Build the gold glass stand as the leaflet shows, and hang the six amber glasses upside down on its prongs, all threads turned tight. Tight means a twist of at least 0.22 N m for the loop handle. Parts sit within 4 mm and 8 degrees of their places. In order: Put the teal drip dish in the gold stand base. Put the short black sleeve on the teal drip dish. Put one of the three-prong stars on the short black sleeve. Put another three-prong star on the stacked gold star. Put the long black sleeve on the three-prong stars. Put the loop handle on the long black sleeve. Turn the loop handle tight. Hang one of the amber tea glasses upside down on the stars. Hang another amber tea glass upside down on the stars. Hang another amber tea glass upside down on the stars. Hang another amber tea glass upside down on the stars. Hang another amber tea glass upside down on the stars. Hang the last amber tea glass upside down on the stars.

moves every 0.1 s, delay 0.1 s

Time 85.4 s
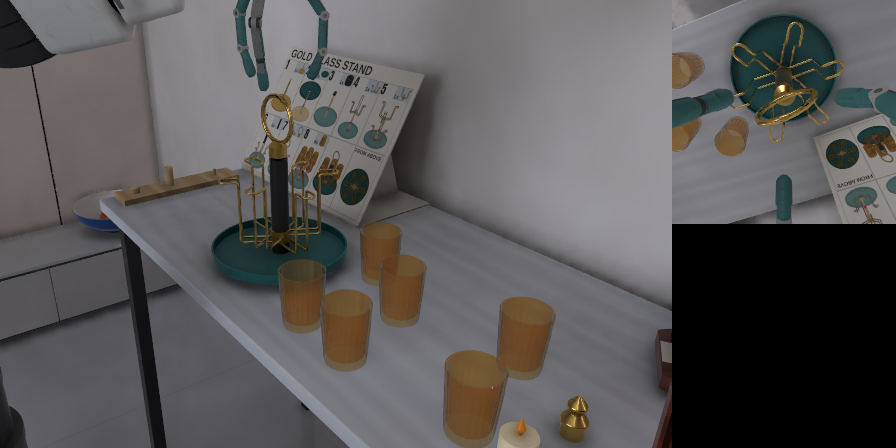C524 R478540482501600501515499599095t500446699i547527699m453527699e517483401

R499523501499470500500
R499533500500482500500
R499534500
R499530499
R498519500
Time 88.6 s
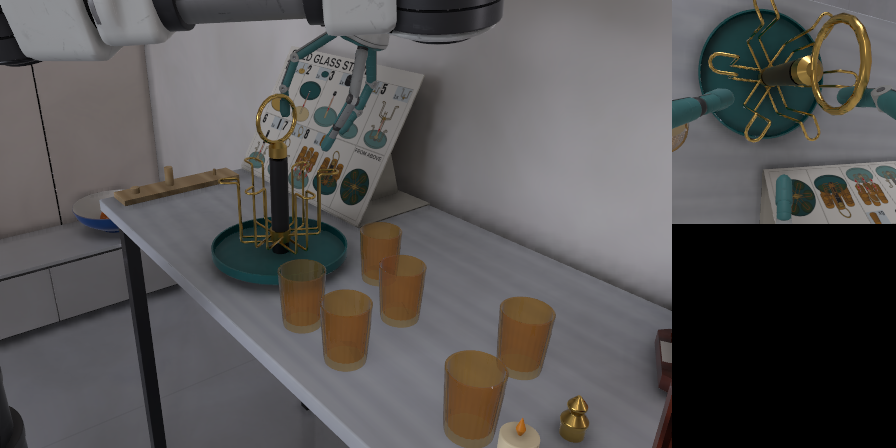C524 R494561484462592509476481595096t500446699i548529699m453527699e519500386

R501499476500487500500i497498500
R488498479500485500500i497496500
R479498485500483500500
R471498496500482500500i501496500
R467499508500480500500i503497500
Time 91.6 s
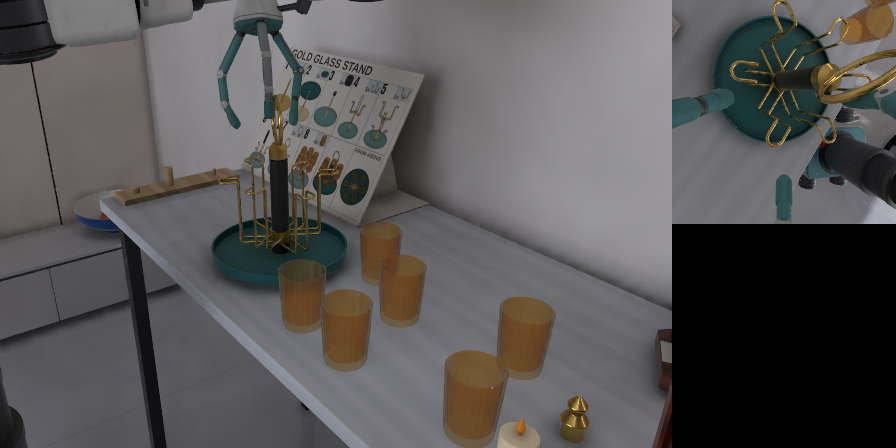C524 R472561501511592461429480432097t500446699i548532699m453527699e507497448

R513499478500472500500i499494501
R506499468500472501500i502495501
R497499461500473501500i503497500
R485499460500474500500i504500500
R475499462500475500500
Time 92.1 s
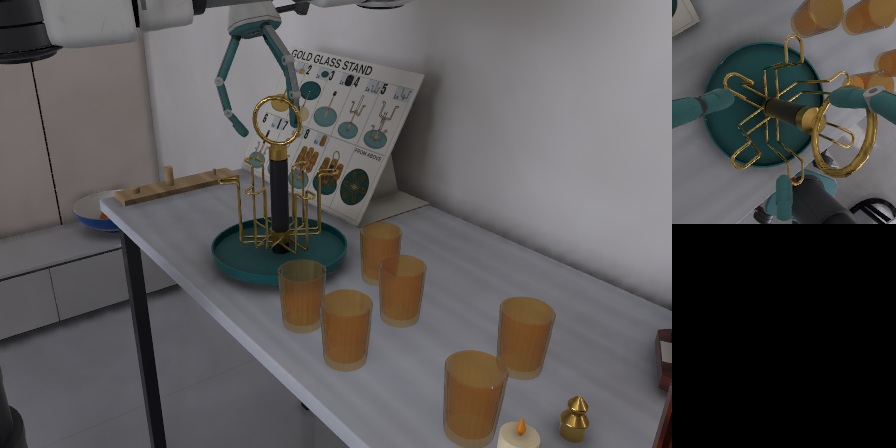C524 R476561492524592469461480410093t500446699i545524700m453527699e511499441

R467499471500476500500i503503500
R462499480500477500500i502504500e489442502
R461499491499478500500i501505500e477413510
R464498502500480500500i499504500e474419514
R472500510499481500500i497502500
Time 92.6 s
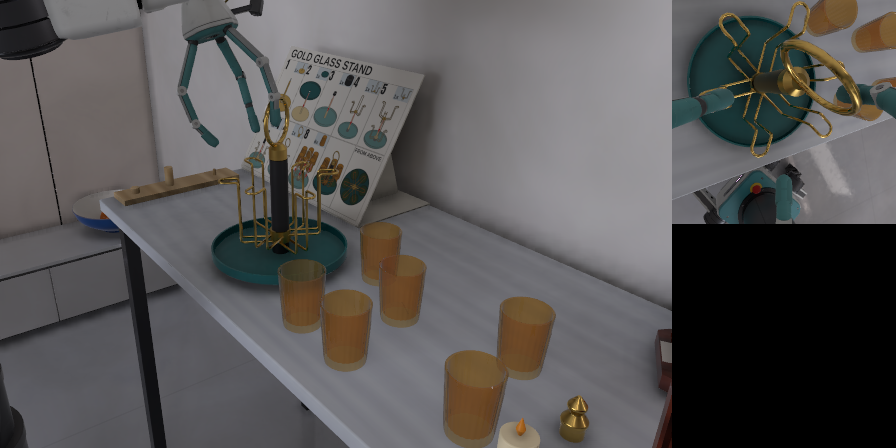C524 R464561484534592479493480402097t500446699i551528700m453527699e509487440

R484499519500483501500
R497499521500484501500i496499500
R508498519500484501500i496497500
R518497513501485503500i497495500
R524495506502487507500i499494500
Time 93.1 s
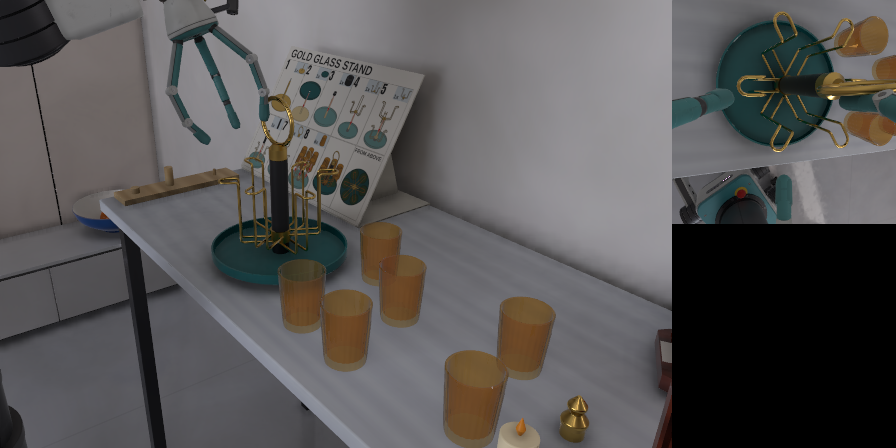C524 R461561491537592487516480403095t500446699i545531699m453527699e504476445

R527492495504489514500i502495500
R527489484505491519500i503497500
R521487474505492523500i504499500
R513486469504494523500i503502500
R503487470503496520500i503504500
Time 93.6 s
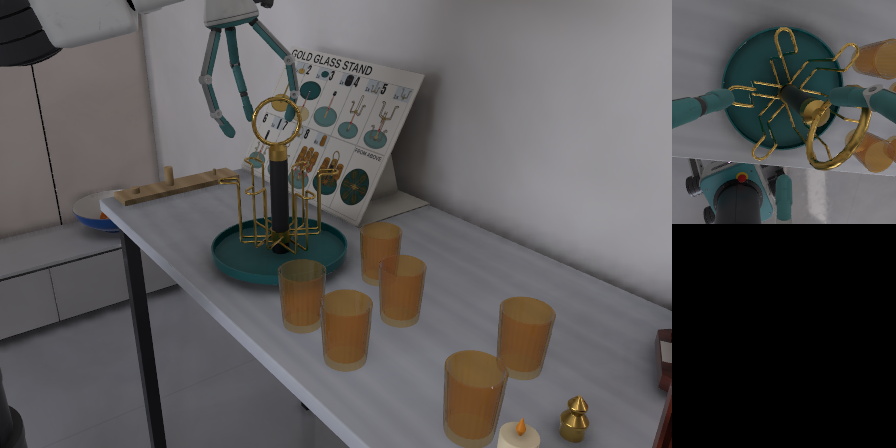C524 R469559488518598496533491406093t500446699i546522699m453527699e514483424

R497490475502498515500i503505500
R495494484501499509500i502505500
R495496492501500505500i500505500
hold
Ri499504500
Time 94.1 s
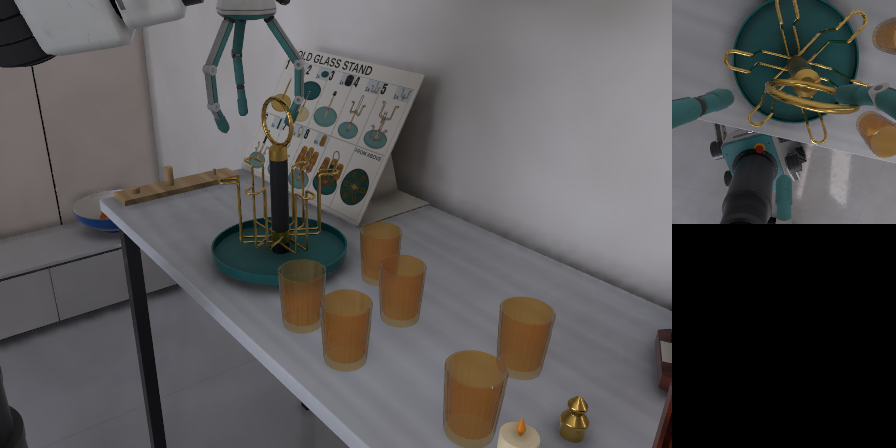C524 R468556480500600500537500407096t500446699i549526699m453527699e518488405

hold
Ri498503500
hold
R499499500500505499500t500506500i495499500m505497500
R500499502500512499500t500512500i490495500m510494500
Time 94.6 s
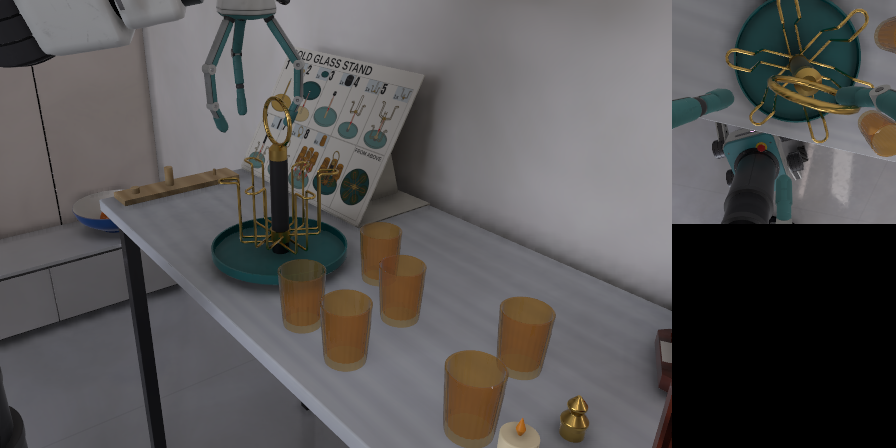C524 R468556480500600500536500407096t500446699i548527700m453527699e518488405

R501500504500519499500t500512500i489494500m511494500
R501500505500524500500t500512500i496499500m510494500
R501500506500527500500t500512500i503502500m510494500
R502501506500528500500t500512500m510494500
R502501505500529500500t500500501i497500500m501500500
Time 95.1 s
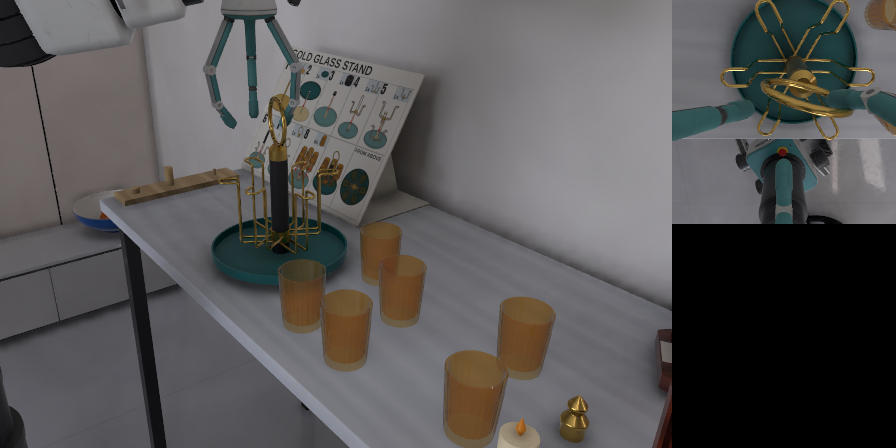C524 R469556482500600499509499400065t500467699i544523700m470517699e518488406

R502501504500529500500t500508498i480491498m511494497
R502501504500530499500t500522493i462481492m528484490
R502502504501529499500t500537486i450473482m544475480e500499498
R502502504501529499500t500534487i456476480m540477480
R502501503501529500500t500481507i514510508m477512510
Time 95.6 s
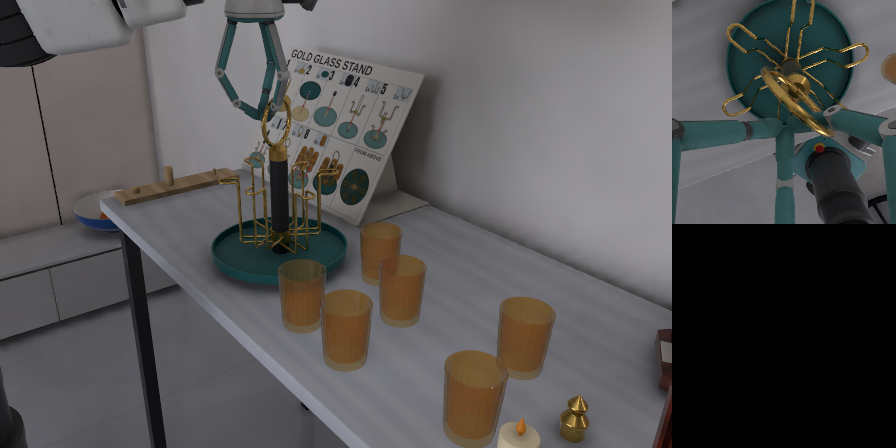C524 R471558484500600499469499405000t500494691i508502691m500501689e518489407

R503500502500529500500t500479508
R504501502500529500500
R503500501500529500500i505503501
R503500501500529499500
R502499500500529499500e500498496
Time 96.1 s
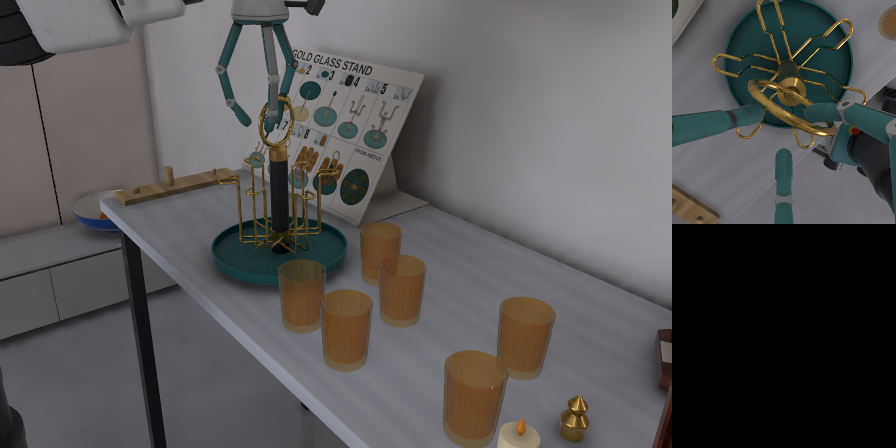C524 R472558485500600500434500425040t500474699i523513700m477513699e518489407

R502499500500529499500
R502499500500529500500
R502499499500529500500
R501499499500529500500i499502500
R501499500500529500500
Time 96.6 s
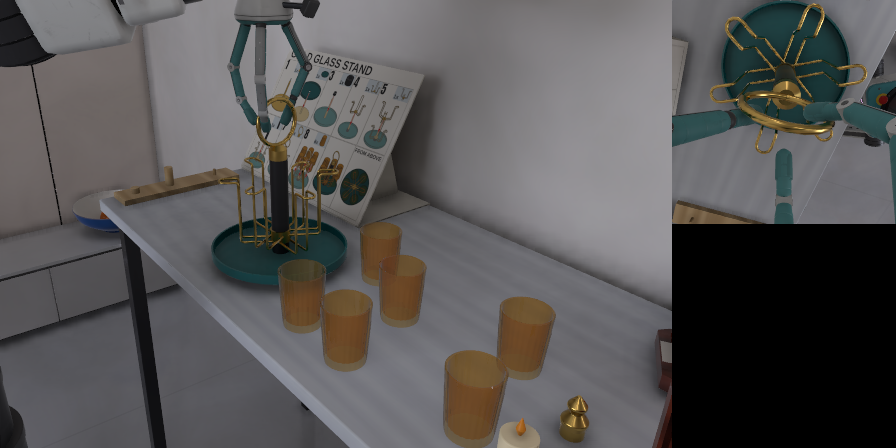C524 R474558486500600500408500461040t500473699i523513699m477513699e518488406

R502499501500529500500t500501500
R502499502500529500500
R502499502500528500500e500497496
R502499502500528499500
R503498501500529499500t500501500
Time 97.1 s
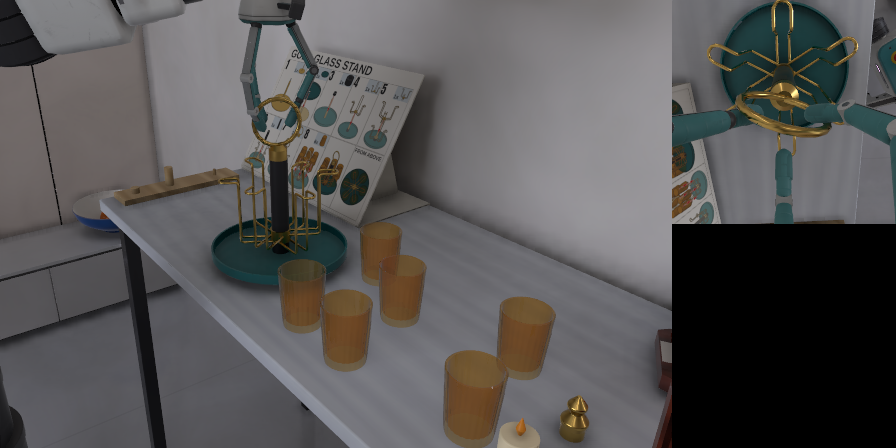C524 R475558486500600499400500495040t500473700i523513699m477513699e518488406

R503498501500529500500
R503498501501527500500
R502499500501524500500
R501499500501521500500
R501499499500519500500
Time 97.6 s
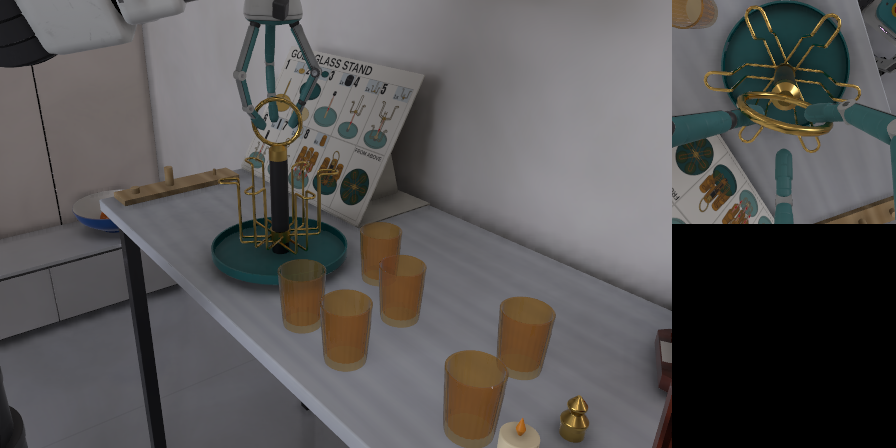C524 R477558487500600500406500535040t500474700i523513699m477513699e518487406

R501499499500518500500i499500500
R501499499500518499500
R501498499500518499500
R501498499500518500500i499500500
R501499499500518500500
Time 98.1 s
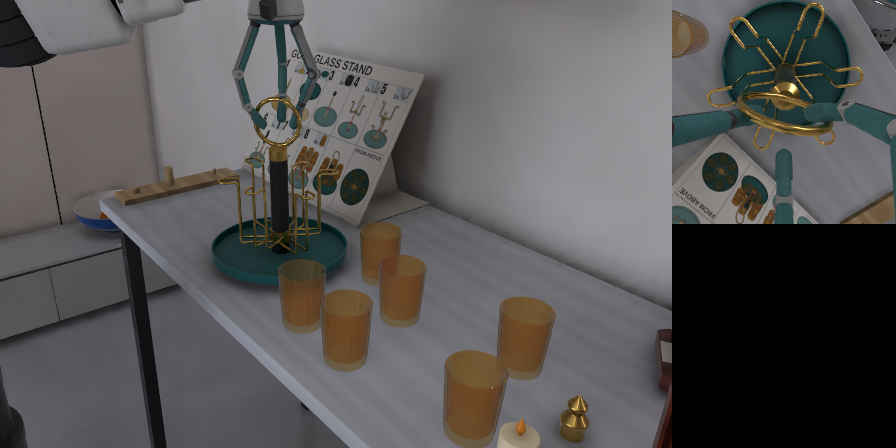C524 R478558487500600500416501555040t500474700i523513700m477513699e518487406

R501499499500518500500e500499496
R501499498500518500500
R501498498500518500500
R501498498500518500500t500499500i498500500
R501499498500519499500
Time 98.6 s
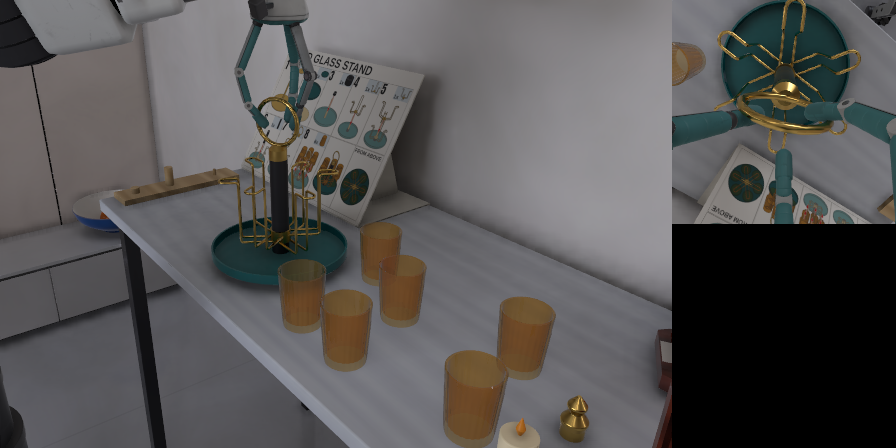C524 R479558487500600499434500575040t500474699i524513700m477513699e518487405

R501499498500519499500
R501499498501519499500i497501499
R500499497501518500500i496501499
R500498497500518500500t500498500
R500498497500518500500
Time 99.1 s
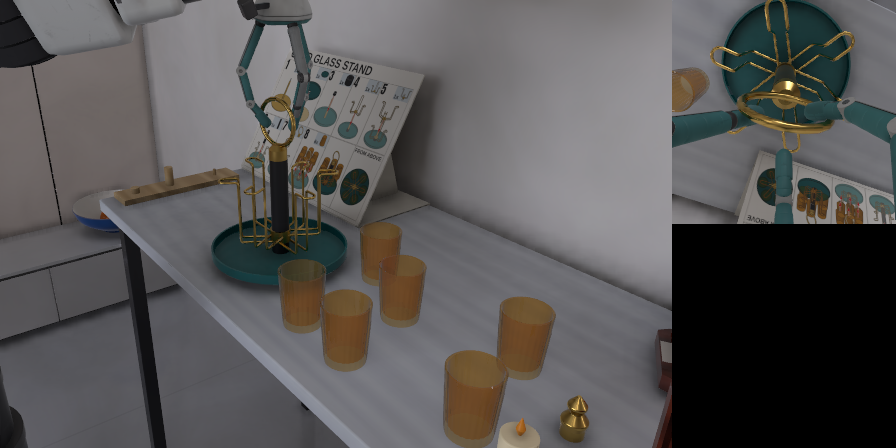C524 R480558487500600500452500588040t500475699i524512699m477513699e518487404

R500499498500517500500i495502499
R500499498500514500500
R499498498i495502500
Rt500497501i494503500
hold
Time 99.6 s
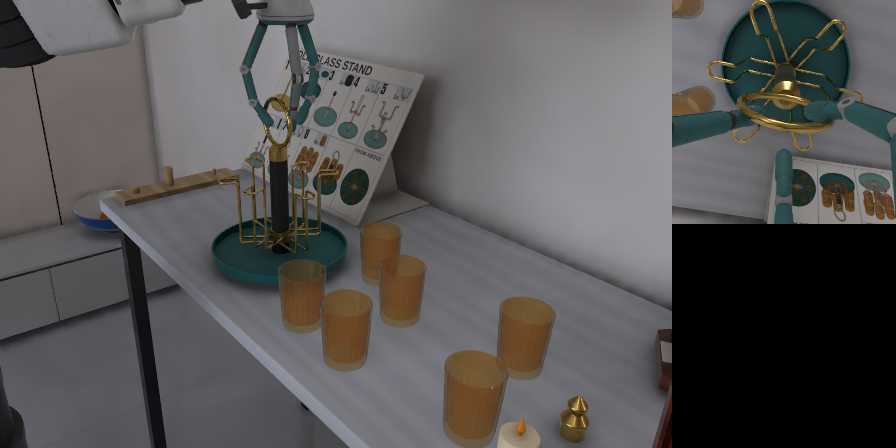C524 R481558486500600499469500595040t500475699i525512700m477513699e518488403

hold
Rt500496501i493503499
R498499499500500499500t500494501i495504499m498501500
R497498500500496499500t500487501i501508499m493504500e500498498
R496497500500490499500t500479500i507512499m488507500e500499499
R495493501500481500500t500471499i514516499m486508500e499497501
